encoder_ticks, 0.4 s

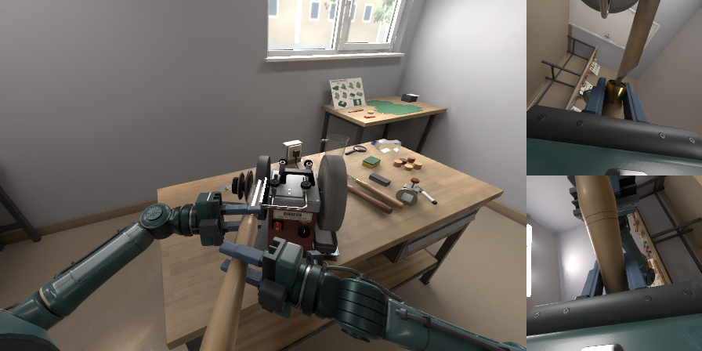R joints 50 27 -79 122 30 -14 123, 329 149 319, 14 99 -4, -14 -2 -99, 30. L joints 11 46 -16 109 128 -47 26, 453 141 303, 33 -94 1, 17 7 98, 27. Torso joints 489. Base. Head 16 32. Camera 115 25 638, 81 24 -54, 28 -96 0
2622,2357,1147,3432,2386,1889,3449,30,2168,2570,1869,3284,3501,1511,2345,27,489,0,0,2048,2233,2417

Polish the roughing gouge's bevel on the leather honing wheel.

2624,2356,1148,3430,2387,1890,3448,1,2170,2572,1866,3283,3502,1512,2355,0,489,0,0,2048,2233,2417
